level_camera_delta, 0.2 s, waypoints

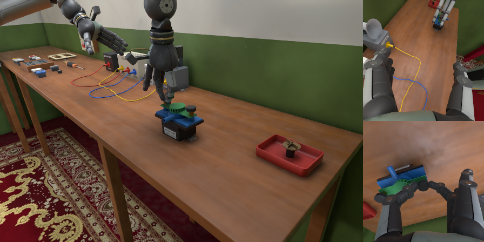R -59 233 637, -4 100 8, -50 -9 86, 19, tips 0 -20 144, 23 85 143, 0 17 146, -23 78 145. L -285 145 923, 63 59 -50, -56 -9 -82, 126, tips 0 76 145, 23 -74 147, 0 -74 147, -23 -74 147. Base. Camera 335, -2 44 90, 100 5 0

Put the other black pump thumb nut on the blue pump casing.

R502501504501553499485t500511496i500504498m500481492r500500500 L500501501500500500500
